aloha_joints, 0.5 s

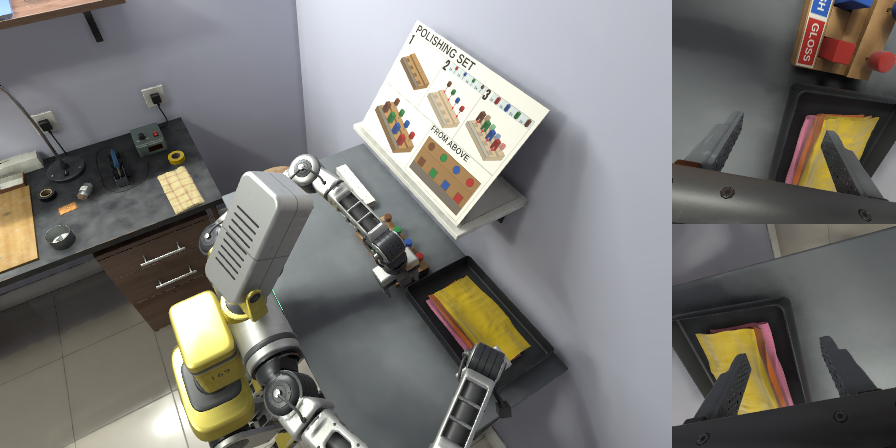R joints 116 73 -102 103 -86 84 -61, 463 -368 892, 30 5 -95, -95 -1 -30, 70. L joints 118 3 -101 87 -77 77 -8, 440 -73 897, 27 -6 -96, 96 0 27, 78. Torso joints 237. Base. Camera 11 -500 1881, 30 55 -78, 88 -48 -1
[2.055, 0.050, -1.768, 1.523, -1.337, 1.343, -0.137, 0.71, 2.028, 1.278, -1.782, 1.792, -1.495, 1.469, -1.073, 0.63, 0.237, 0.000, 0.000, 0.000]

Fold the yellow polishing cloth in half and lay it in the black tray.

[2.116, 0.308, -1.718, 1.869, -1.227, 1.387, -0.056, 0.93, 2.088, 1.427, -1.725, 1.906, -1.435, 1.697, -1.093, 0.89, 0.236, 0.000, 0.000, 0.000]
